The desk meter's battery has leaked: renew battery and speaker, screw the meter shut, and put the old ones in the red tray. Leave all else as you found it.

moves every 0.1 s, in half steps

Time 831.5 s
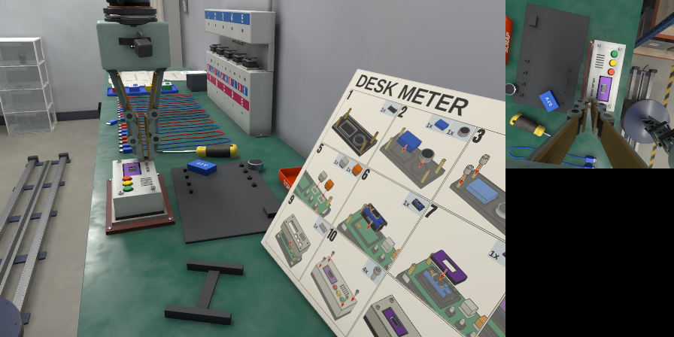C523 R447566428500600500409500458007e381384433

R500500500500420500500
R500500500500420500500
R502500501500420500500
R502500501500420500500
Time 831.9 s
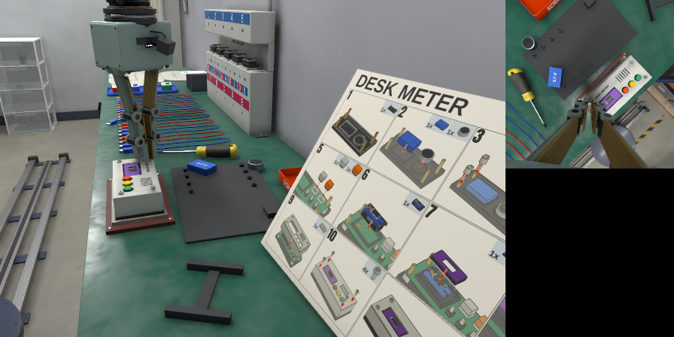C523 R447566428500600500450500413007e381384433

R500500500500420500500
R500500500500420500500
R500500500500420500500
R500500500500420500500
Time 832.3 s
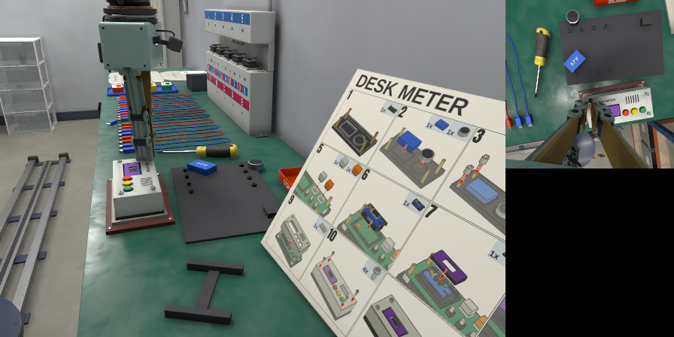C523 R447566428500600500502500400007e381384433

R500500500500420500500
R500500500500420500500
R500500500500420500500
R500500500500420500500
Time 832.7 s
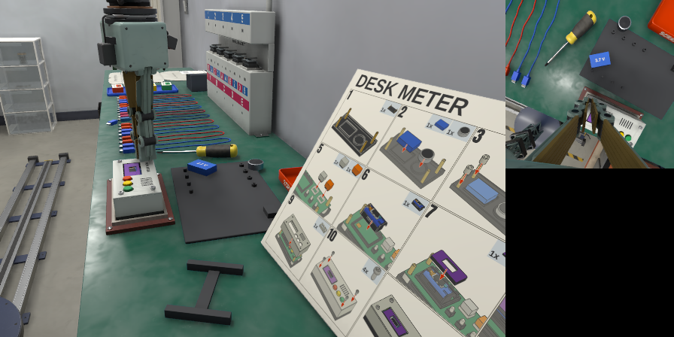C523 R447566428500600500565500424007e381384433

R500500500500420500500
R500500500500420500500
R500500500500420500500
R500500500500420500500
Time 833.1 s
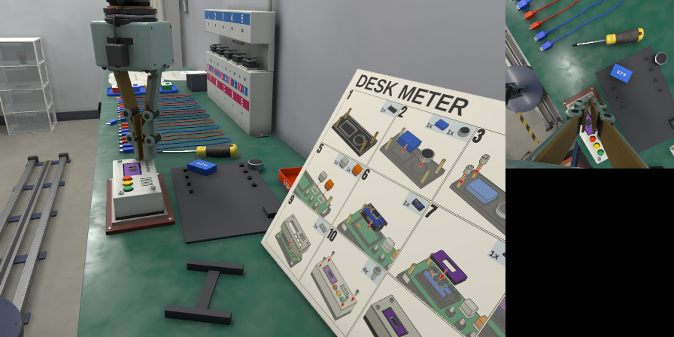C523 R447566428500600500597500476007e381384433

R500500500500420500500
R500500500500420500500
R500500500500420500500
R500500500500422500500
